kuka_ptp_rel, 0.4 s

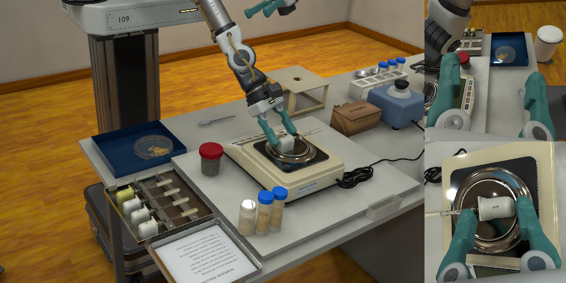R joints -28 70 -6 69 -34 0 -124, 637 66 131, 62 21 -75, 16 -98 -14, 42. L joints 69 40 49 118 -143 -65 -152, 397 155 335, 5 -92 -38, -95 7 -30, 72. Torso joints 731. Camera 1298 -547 657, -71 46 -53, 52 85 3

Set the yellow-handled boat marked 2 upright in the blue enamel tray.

R: PTP_REL {A1 -0.13, A2 -0.76, A3 -0.08, A4 0.76, A5 0.00, A6 -0.02, A7 0.06}
R: GRIP(48.6)
L: PTP_REL {A1 0.13, A2 -0.07, A3 -0.01, A4 0.12, A5 -0.02, A6 -0.04, A7 -0.11}
